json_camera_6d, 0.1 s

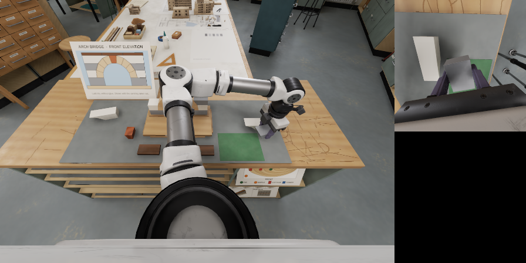R 298 -2 662, 0 57 82, 25 80 -55, 49. Base. Head 0 55. Camera 634, 0 -57 -82
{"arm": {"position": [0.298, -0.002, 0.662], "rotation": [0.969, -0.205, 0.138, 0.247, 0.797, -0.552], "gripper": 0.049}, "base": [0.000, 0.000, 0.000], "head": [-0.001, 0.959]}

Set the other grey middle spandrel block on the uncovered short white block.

{"arm": {"position": [0.248, -0.028, 0.653], "rotation": [0.880, -0.389, 0.275, 0.476, 0.722, -0.502], "gripper": 0.040}, "base": [0.000, 0.000, 0.000], "head": [0.000, 0.959]}
